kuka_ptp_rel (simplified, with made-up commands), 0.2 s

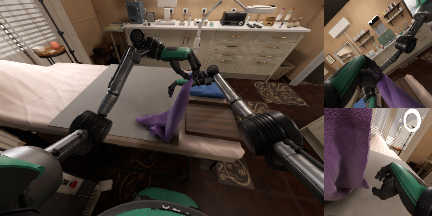R joints 67 2 -32 34 88 -82 -62, 584 30 923, -27 38 -89, 22 92 33, 28, tips 15 27 124, 21 69 125, 4 71 125, -12 70 121, -28 72 109. L joints 54 13 -22 88 94 -85 -47, 492 -27 1108, -5 -57 -82, 6 82 -57, 0, tips 18 -42 123, 21 -57 125, 4 -55 124, -12 -52 122, -28 -54 109. Torso joints 275. Base. Head 10 42. Camera 123 15 1328, 67 13 -74, 17 -98 -2

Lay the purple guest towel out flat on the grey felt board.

R: PTP_REL {A1 -3.89, A2 1.80, A3 -0.17, A4 7.29, A5 -0.54, A6 0.52, A7 3.14}
R: GRIP(29.6)
R: SET_thumb({thumb_x 0.0, thumb_y -7.7, thumb_z 1.6})
R: SET_index({index_x 0.0, index_y 2.8, index_z 0.9})
R: SET_middle({middle_x 0.0, middle_y 1.1, middle_z 1.0})
L: PTP_REL {A1 -0.02, A2 0.04, A3 0.07, A4 -0.06, A5 0.07, A6 -0.05, A7 -0.08}
